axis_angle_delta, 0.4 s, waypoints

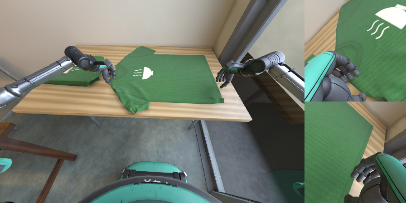R 574 -351 861, -1 0 -100, 100 0 -1, 34, tips 15 22 125, 21 72 125, 4 71 125, -12 72 122, -27 74 110. L 576 267 861, -1 0 -100, -99 13 1, 34, tips 15 -23 124, 21 -72 125, 4 -72 125, -12 -72 122, -27 -74 110. Base. Head 3 46. Camera 143 4 1262, 58 4 -81, 5 -100 -1

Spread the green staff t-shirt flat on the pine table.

right position: -0.4 0.1 -4.5; gripper: 3.4; thumb: 0.0 0.0 0.0; index: 0.0 0.0 0.0; middle: 0.0 0.0 0.0; ring: 0.0 0.0 0.0; little: 0.0 0.0 0.0
left position: 0.2 -0.9 -4.3; rotation: 0.02 -0.04 1.00 17.0; gripper: 3.4; thumb: 0.0 0.0 0.0; index: 0.0 0.0 0.0; middle: 0.0 0.0 0.0; ring: 0.0 0.0 0.0; little: 0.0 0.0 0.0
base: 0.0 0.0 0.0
